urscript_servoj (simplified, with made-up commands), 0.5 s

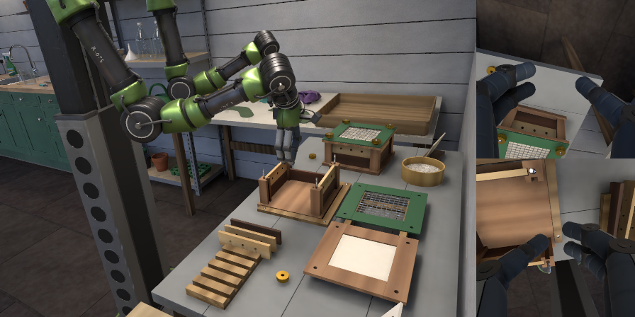R joints -12 14 96 30 -93 122, 546 -79 180, -2 -10 -99, -24 -97 11, 14, tips 0 -16 145, 12 15 147, -12 15 147. L joints 19 -4 121 -36 -97 -125, 404 398 204, 0 0 -100, 8 100 0, 41, tips 0 30 145, 12 -29 146, -12 -29 146. Torso joints 788. Base. Camera 715 -913 565, -32 86 -40, 95 31 -10
right: servoj([-0.2101, 0.2459, 1.6839, 0.5261, -1.6303, 2.1302])
right: rq_move(226)
right: set_thumb([0.000, -0.016, 0.145])
right: set_index([0.012, 0.015, 0.147])
right: set_middle([-0.012, 0.015, 0.147])
left: servoj([0.3266, -0.0659, 2.1158, -0.6361, -1.7006, -2.1738])
left: rq_move(172)
left: set_thumb([0.000, 0.030, 0.145])
left: set_index([0.012, -0.029, 0.146])
left: set_middle([-0.012, -0.029, 0.146])
set_torso([0.788])
set_base([0.000, 0.000, 0.0000])

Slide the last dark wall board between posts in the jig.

right: servoj([0.0644, 0.0894, 1.6718, 0.5987, -1.6249, 1.8177])
right: set_thumb([0.000, -0.015, 0.145])
right: set_middle([-0.012, 0.016, 0.147])
left: servoj([0.3259, -0.0653, 2.1147, -0.6370, -1.7003, -2.1732])
set_base([0.000, 0.000, -0.0003])
